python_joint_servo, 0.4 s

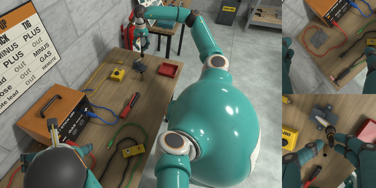R joints 114 77 -78 86 -75 97 -5, 540 -313 184, 0 -1 -100, -76 -65 0, 18, tips 0 -18 146, 12 17 147, -12 17 147. L joints 106 139 -39 108 -51 94 -115, 298 446 423, 60 -10 -80, -55 -77 -31, 126, tips 0 75 145, 12 -74 147, -12 -74 147. Torso joints 426. Base. Camera 31 453 840, 36 -52 -78, -84 -54 -3
right.servo_j([1.997, 1.336, -1.355, 1.503, -1.317, 1.701, -0.083])
right.gripper.move(0.018)
right.move_thumb(0.000, -0.018, 0.146)
right.move_index(0.012, 0.017, 0.147)
right.move_middle(-0.012, 0.017, 0.147)
left.servo_j([1.857, 2.418, -0.676, 1.891, -0.896, 1.647, -2.012])
left.gripper.move(0.126)
left.move_thumb(0.000, 0.075, 0.145)
left.move_index(0.012, -0.074, 0.147)
left.move_middle(-0.012, -0.074, 0.147)
torso.move(0.426)
base.move(0.000, 0.000, 0.000)

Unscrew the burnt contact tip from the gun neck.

right.servo_j([2.049, 1.331, -1.430, 1.474, -1.290, 1.676, 0.839])
right.move_index(0.012, 0.018, 0.147)
left.servo_j([1.872, 2.410, -0.676, 1.889, -0.902, 1.659, -2.005])
